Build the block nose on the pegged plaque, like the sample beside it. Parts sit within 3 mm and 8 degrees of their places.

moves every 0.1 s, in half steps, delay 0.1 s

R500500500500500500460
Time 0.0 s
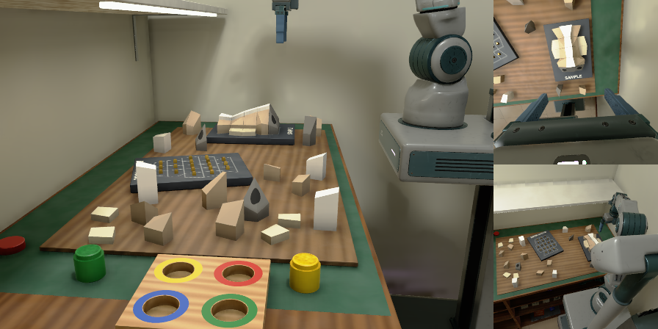C517 R528513579500600500514500599110e598429533

R498508487500490500460
R497520466500474500460
R495532444500456500467
R494540427500442500500
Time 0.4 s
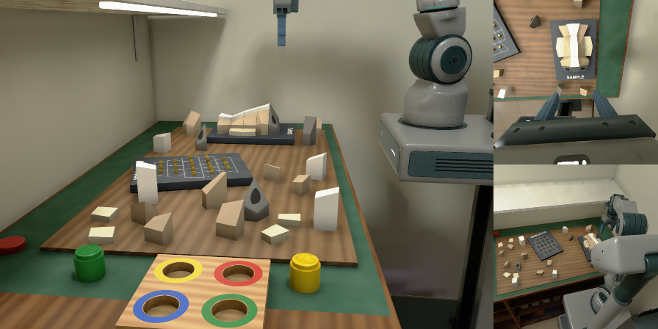C517 R527517573500600500497500600042e599428532

R490548413500430500500
R489554403500422500500
R488558396500416500500
R489560390500412500500
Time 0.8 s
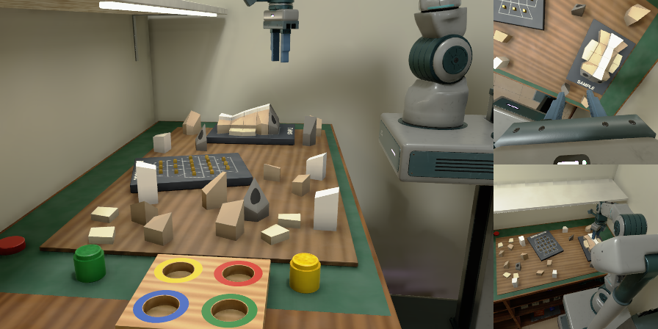C517 R525528553500600500444500583042e599428530

R489562387500408500500
R488564385500406500500
R488566385499406502500
R488566385497404501500
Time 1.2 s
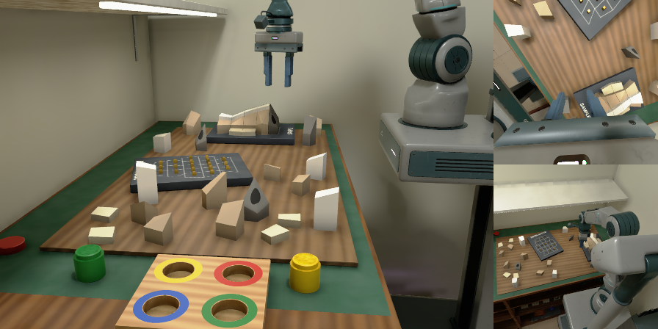C517 R522542529500600500404500529042e593430524

R489564387498406499500
R489562387500408500500e451524458
R489560390499410502500
R489558395499414502500
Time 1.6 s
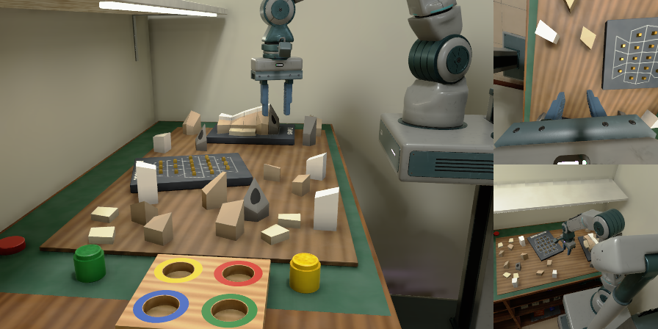C517 R520555505500600500407500462042e582435516

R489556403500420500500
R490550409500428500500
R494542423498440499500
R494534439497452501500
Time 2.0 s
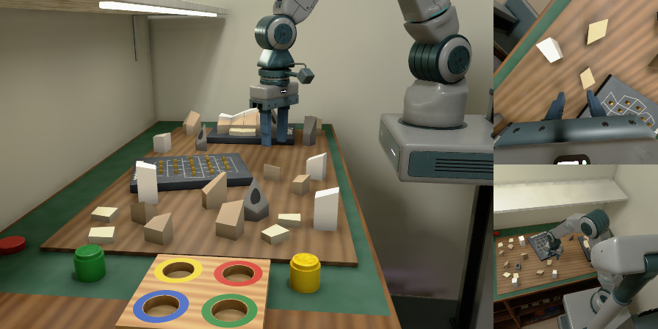C517 R518566486500600501439501421042e572442509

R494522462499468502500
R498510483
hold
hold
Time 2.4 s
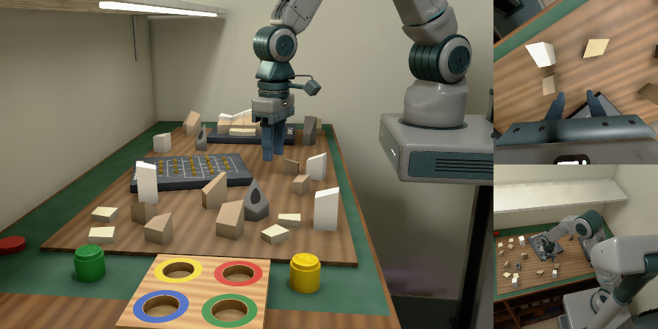C517 R518569481500600500451500413042e570444507

hold
hold
R525496524500504500500
R550494545500508500500
